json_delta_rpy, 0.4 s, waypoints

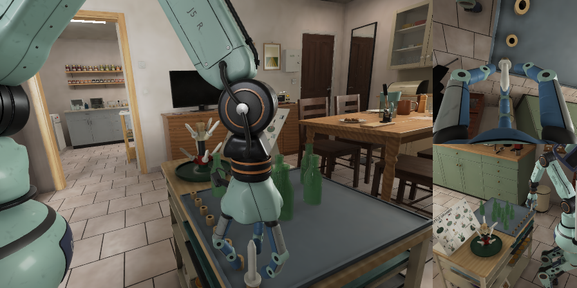R 289 -326 73, 0 0 -100, 85 -53 0, 39, tips 0 -27 147, 24 14 147, -24 14 147. Base. Camera 70 -529 344, 59 77 -23, 78 -62 -6

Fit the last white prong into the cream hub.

{"arm": {"position": {"x": 0.0, "y": -0.2, "z": -0.8}, "rotation": {"roll": -0.1, "pitch": -0.1, "yaw": 0.0}, "grip": 0.20, "thumb": {"thumb_x": 0.0, "thumb_y": 5.0, "thumb_z": 0.0}, "index": {"index_x": -5.0, "index_y": -3.0, "index_z": 0.0}, "middle": {"middle_x": 5.0, "middle_y": -3.0, "middle_z": 0.0}}}
